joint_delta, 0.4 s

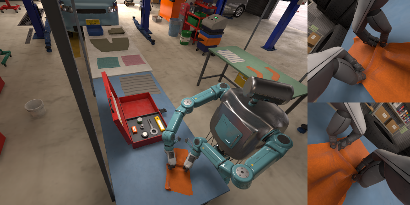R joints 85 4 -94 45 112 -50 -51, 593 35 15, 0 0 -100, 17 99 0, 0, tips 18 39 123, 20 54 123, 3 48 124. L joints 87 16 -103 100 45 -99 128, 504 87 15, 1 0 -100, -77 -64 -1, 0, tips 15 -36 124, 21 -50 125, 5 -46 125. Torso joints 257. Base. Camera 952 389 1030, -32 -66 -68, -93 36 9

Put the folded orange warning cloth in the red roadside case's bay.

R520512503524496489522500t503532483i499480491m502487494 L523504505517524487498501t505462481i497527485m501512493 T501 B500500500
